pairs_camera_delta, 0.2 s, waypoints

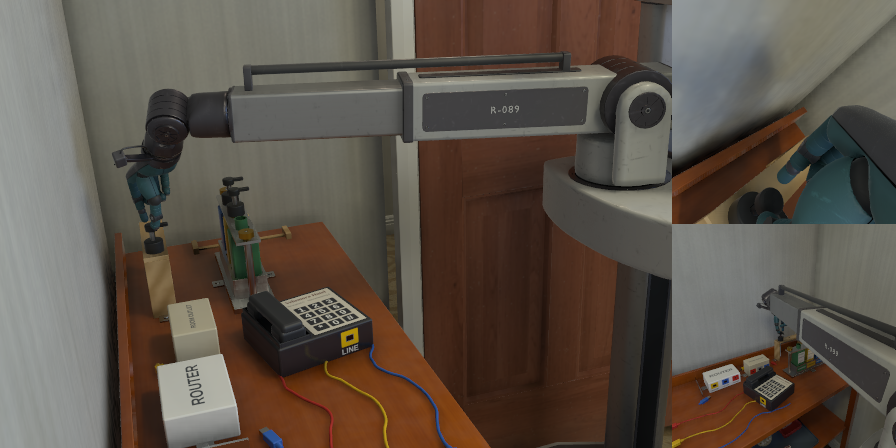R -331 -9 1396, 6 93 37, -60 -26 76, 11, tips 15 28 122, 15 71 123, 6 37 87, -8 31 78, -18 32 70. Base. Camera 666, -7 -93 -37

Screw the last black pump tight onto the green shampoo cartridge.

position x=+1 y=+8 z=+3 grip=-5 thumb thumb_x=+0 thumb_y=+5 thumb_z=+0 index index_x=+0 index_y=-2 index_z=+0 middle middle_x=+0 middle_y=-1 middle_z=+1 ring ring_x=+0 ring_y=+0 ring_z=-1 little little_x=+0 little_y=+0 little_z=+1 | base forward=+0 left=+0 turn_left=+0.0
